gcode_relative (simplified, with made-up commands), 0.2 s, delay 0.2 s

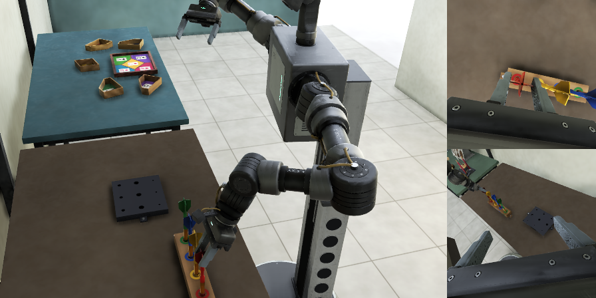R 404 -132 534, 38 69 -61, 87 -49 -1, 110. L 413 547 183, 44 9 -89, 20 -98 0, 36. Base. Camera 452 1421 1077, -8 -84 -54, -100 9 2

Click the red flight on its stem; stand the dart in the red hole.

T2 G91 G1 X-0.5 Y-0.5 Z0.3 A-0.1 B0.3 C0.0 S52.4
